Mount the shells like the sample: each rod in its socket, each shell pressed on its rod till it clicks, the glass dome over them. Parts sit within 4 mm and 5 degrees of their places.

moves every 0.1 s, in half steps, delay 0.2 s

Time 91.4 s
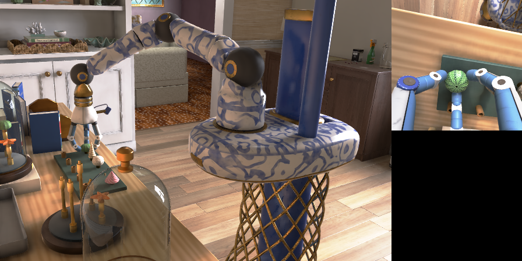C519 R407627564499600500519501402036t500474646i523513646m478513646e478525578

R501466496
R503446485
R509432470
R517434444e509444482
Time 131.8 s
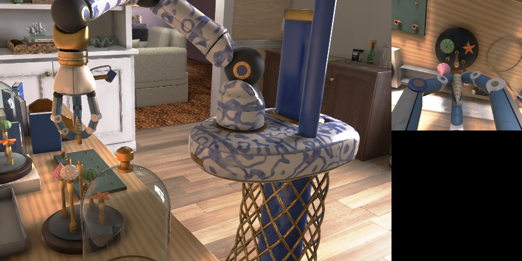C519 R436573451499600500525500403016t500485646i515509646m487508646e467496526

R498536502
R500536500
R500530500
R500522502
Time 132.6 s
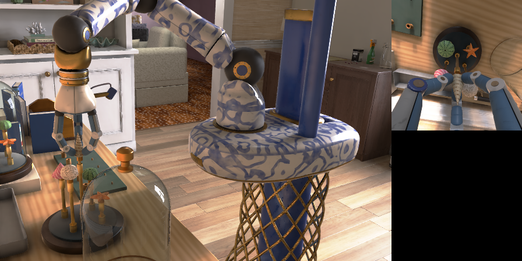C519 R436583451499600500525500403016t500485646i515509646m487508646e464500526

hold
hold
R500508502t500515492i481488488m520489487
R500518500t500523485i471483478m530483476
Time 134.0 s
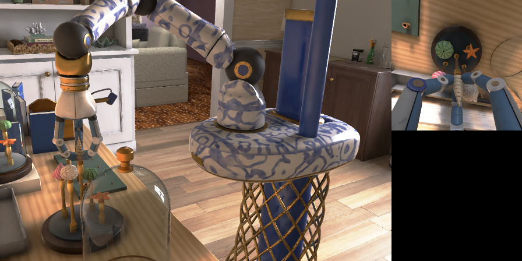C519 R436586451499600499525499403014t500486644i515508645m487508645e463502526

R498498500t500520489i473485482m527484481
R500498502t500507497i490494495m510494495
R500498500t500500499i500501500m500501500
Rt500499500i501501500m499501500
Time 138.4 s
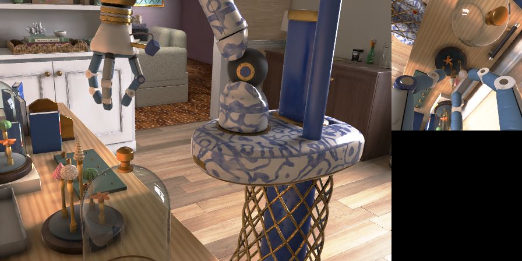C519 R460550435491599494415490449043t500470646i526515647m474515647e496472512

B509548500
B508542500
R498500502 B507532500
B504521500
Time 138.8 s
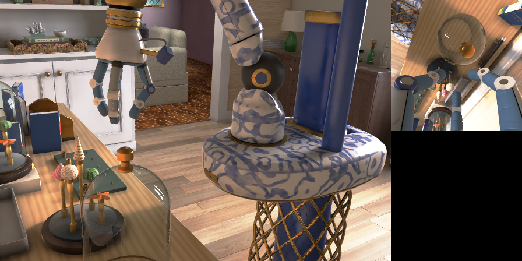C519 R467550415491599495415490449043t500470646i526515647m474515647e503472492

hold
hold
hold
hold
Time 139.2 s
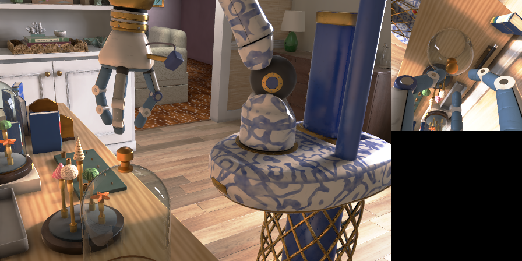C519 R471550405491599495415490449043t500470646i526515647m474515647e506472482

hold
hold
hold
R503516504
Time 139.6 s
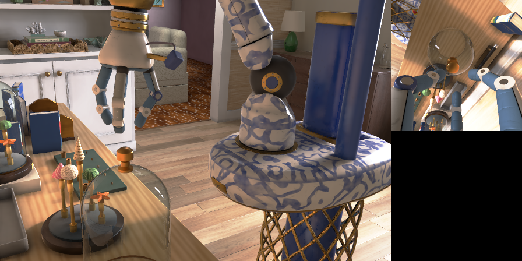C519 R470550405491599495415490449043t500470646i526515647m474515647e506472483

R503534506
R503546506
R501552504
R500552502
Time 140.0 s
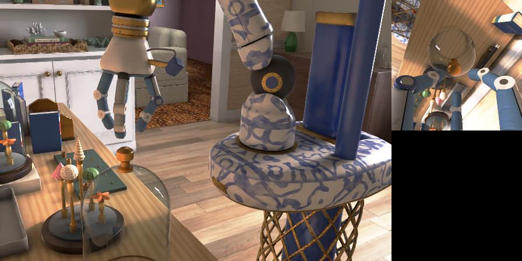C519 R471554406491599495415490449043t500470646i526515647m474515647e506472483

R500548500
R502540500
R500530500
R500516500
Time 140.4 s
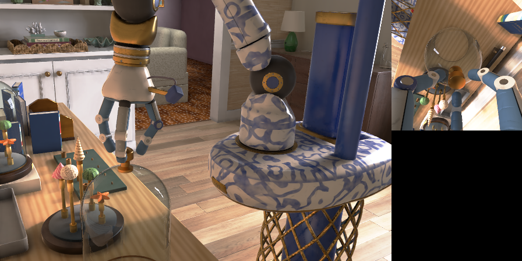C519 R471565406491599495415490449043t500470646i526515647m474515647e502475482

hold
hold
Rt500502500i497498500m503498499
Rt500505500i495497500m505497499
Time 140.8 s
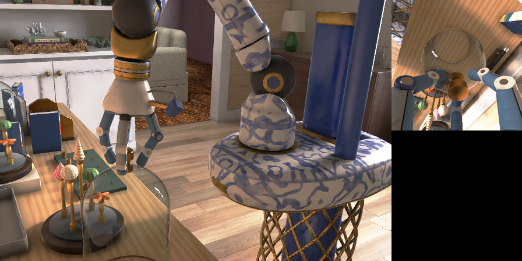C519 R471569406491599495415490449043t500470646i526515647m474515647e500476481

hold
Rt500504500i495497500m504498500
Rt500504500i495497500m504498500
Rt500504500i495497500
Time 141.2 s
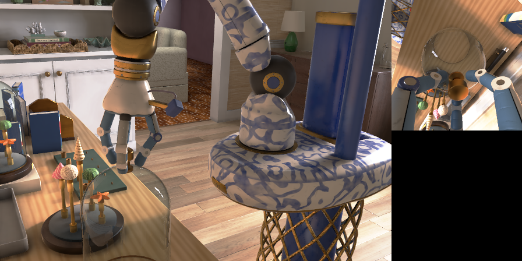C519 R471569406491599495415490449034t500475646i521512647m478512646e500476481

Rt500504500i495497500m504498500
Rt500504500i495497500m504498500
Rt500504500i495497500m504498500
Rt500504500i495497500m504498500
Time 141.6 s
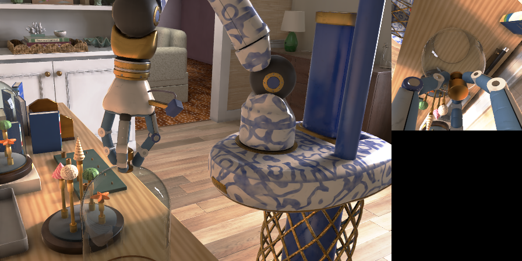C519 R471569406491599495415490449024t500479646i516509647m482510646e500476481

Rt500504500i495497499m504498500
Rt500505500i499500499m504497500
Rt500505500i500500499m504497500
Rt500505500m500500499
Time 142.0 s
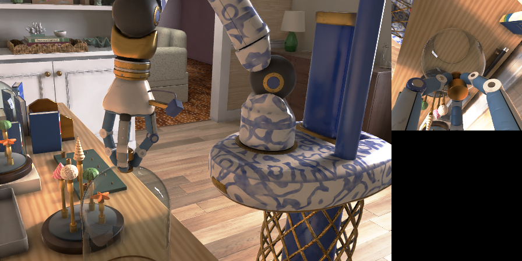C519 R471569406491599495415490449015t500484647i513508648m486508647e500476481

Rt500502499i496497499m502498499
Rt500505497i491494496m507496496
Rt500508495i488492493m511493494
Rt500509495i487492492m512493493
R500498500
R500482500i487493493
R498460502
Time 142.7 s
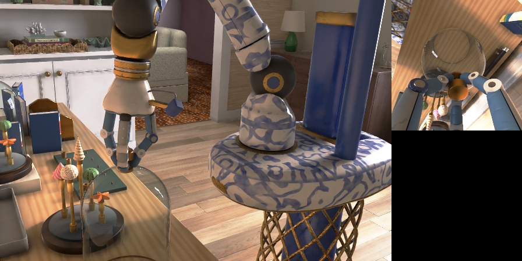C519 R471569406491599495415490449013t500486646i513507647m487507647e500476481

R495436509
R491416518
R484410525
R481410530
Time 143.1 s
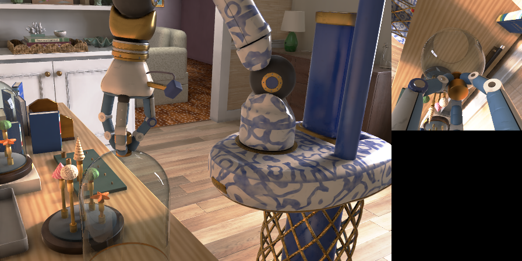C519 R470560408491599495415490449013t500486646i513507647m488507646e503474483

R481410528
R481410528
R479410528
R478410526
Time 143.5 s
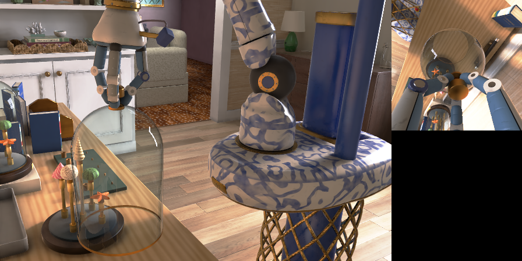C519 R466540414491599494415490449013t500486646i513507647m488507646e510470488

R478410526
R478410526
R478410526
R480416526
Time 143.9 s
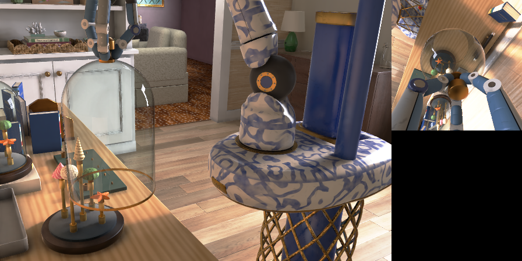C519 R461521420491599494415490449013t500486646i513507647m488507646e513469490

R482434524
R487454517
R494476509
hold
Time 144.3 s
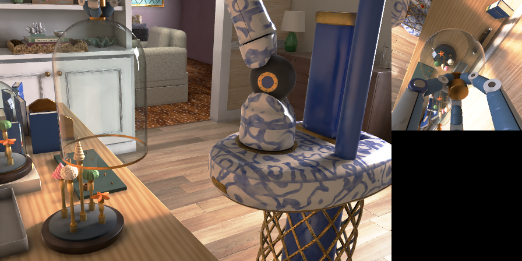C519 R457505425492599494415490449013t500486646i513507647m488507646e511470489

hold
hold
R489496516
R475496533
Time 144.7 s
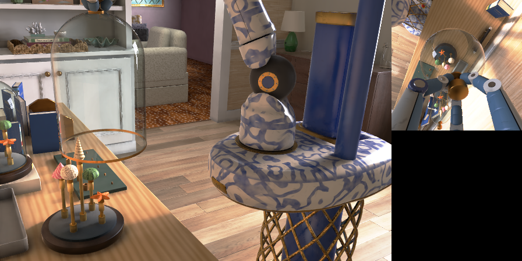C519 R456503426491599495415490449013t500486646i513507647m488507646e510470488

R460496552498500500500
R453498565m511494495
R450498572e492508526
R448500572500500502500e490508522
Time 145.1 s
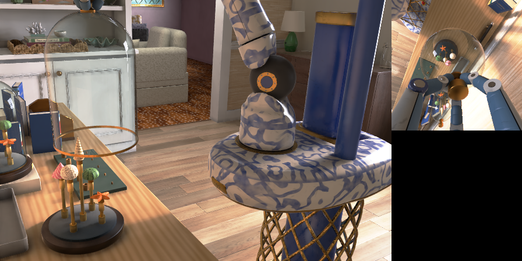C519 R450503434491599494415489449013t500486646i513507647m488507646e509471491

R453508565e488512524
R463520553498500500500e490512526
R477534532
R492544514
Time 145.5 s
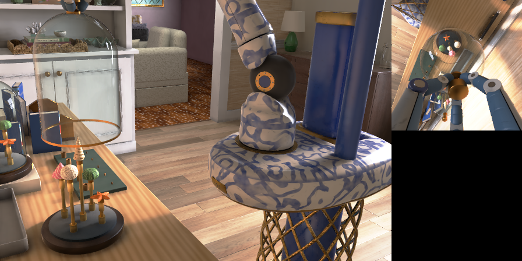C519 R439506449491599493415489449013t500486646i513507647m488507647e506473497

R498550502
R502552500
R502554500
R502556500
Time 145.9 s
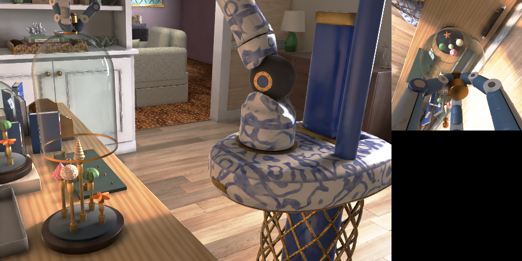C519 R437517452491599493415489449012t500486646i513507647m488507647e507474502

R500558500
R500560502
R502564502
R502564500
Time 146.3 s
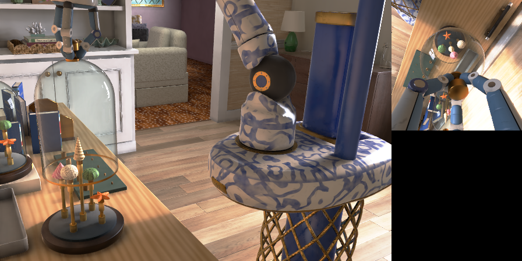C519 R436530452491599493415488449012t500486646i513507647m488507647e507475505

R502554500i487493493m510493494
R502540502
R500520502
hold
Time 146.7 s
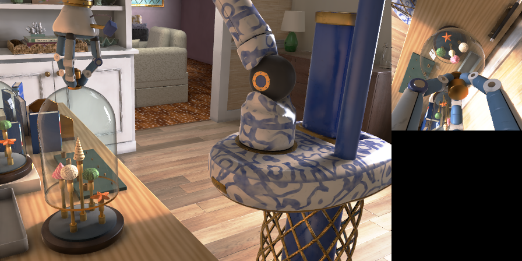C519 R436544452491599493415489449012t500486646i513507647m488507647e505477508

hold
hold
hold
hold
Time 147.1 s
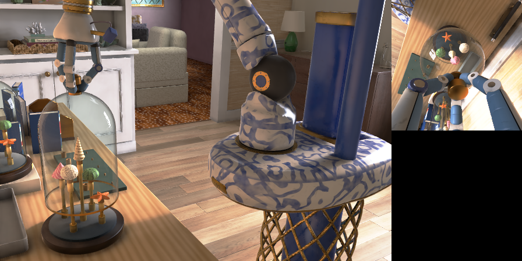C519 R436546452491599493415488449012t500486646i513507647m487506647e505478508

R502494500
hold
hold
hold
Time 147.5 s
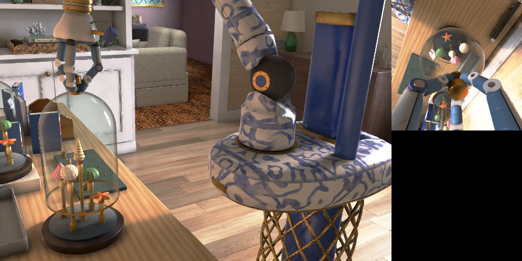C519 R436546452491599493415488449012t500486646i513507647m487506647e505478508

R500512502
R498530500
R496540499
R496542501
R500536500
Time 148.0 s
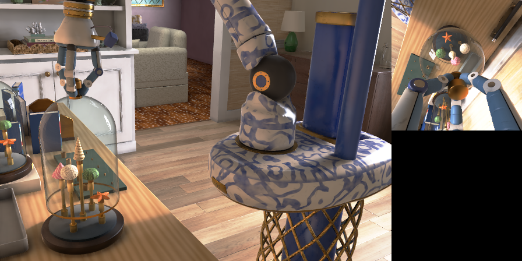C519 R436550452491599493415488449012t500486646i513507647m487506647e504478509

R500526500
R500520500
R500518500
R500516502
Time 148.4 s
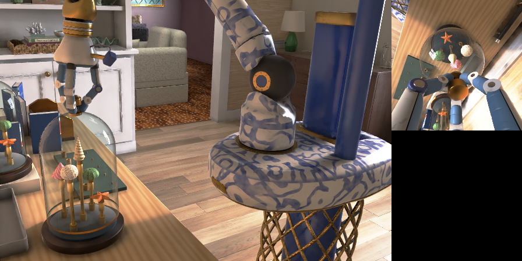C519 R436559452491599493415488449012t500486646i513507647m487506647e501481510

R502514502
R502506500
hold
hold
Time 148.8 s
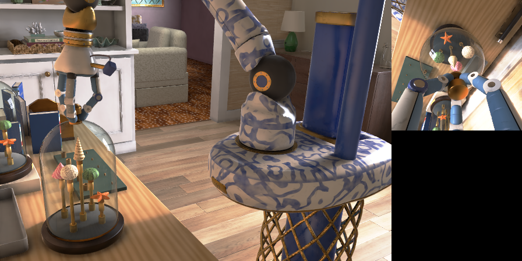C519 R435563452491599493415488449012t500486646i513507647m487506647e500482510

R500502500t500505498i494496497m505497497
Rt500499500i499500500m501500500
Ri501501500m499501500
R498500500t500498500i502501500m498501500
Rt500498500i502501500m498501500
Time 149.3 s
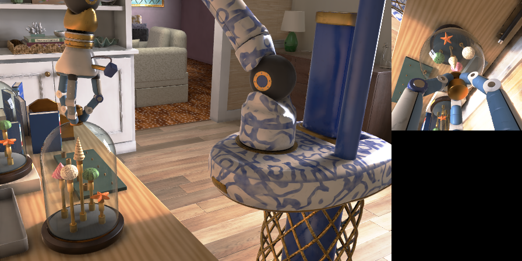C519 R436564452491599493415488449014t500485646i513507647m487506647e500482510

Rt500497500i502502500m497502500
Rt500491500i507505499m493505500
Rt500486500i510506499m490507500
Rt500486500
Rt500495500
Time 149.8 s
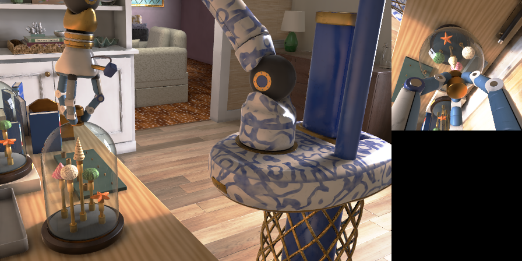C519 R436564452491599493415488449022t500480646i516509647m484508647e500482510

Rt500501500
Rt500504500
R500490500
R500474500t500501500
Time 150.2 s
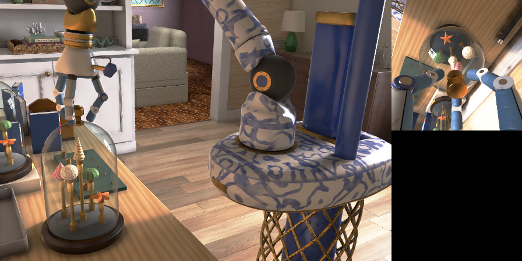C519 R435564452491599493415488449042t500469647i525514647m476514647e500482510

R500456500
R500440500
R509434505t500494500i505503500m495503500
R521436513t500490500i508505500m492505500
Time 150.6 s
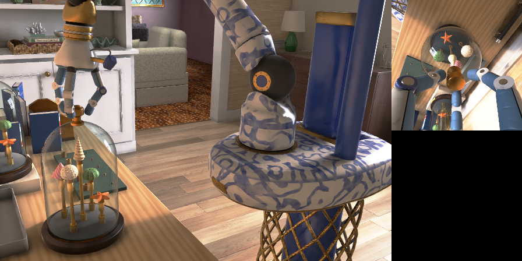C519 R436558452491599493415488449041t500472646i525514647m475514647e501480510

R539444524
R557454535
R559464534t500499500
R548476528
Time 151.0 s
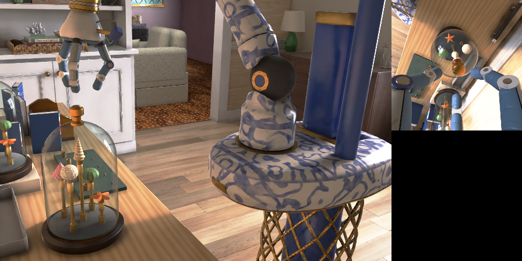C519 R440545454490599493415488449056t500463647i531518647m469518647e509475510

R529488517
hold
hold
hold
